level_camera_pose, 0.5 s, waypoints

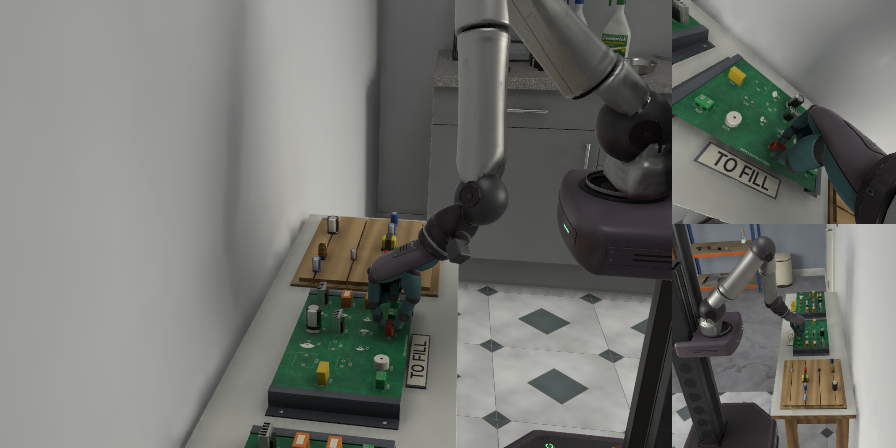R 80 551 906, -4 100 1, -99 -4 16, 0, tips 16 36 124, 16 58 126, 6 45 63, -10 43 56, -22 42 51. Base. Camera 586, 0 39 92, 100 1 0
R520638477496600501401496516000t500500500i500500500m500500500r500500500l500500500 B500500500

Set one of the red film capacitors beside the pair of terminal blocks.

R520638477496600501401496516007t500496500i499504500m500500501r500500501
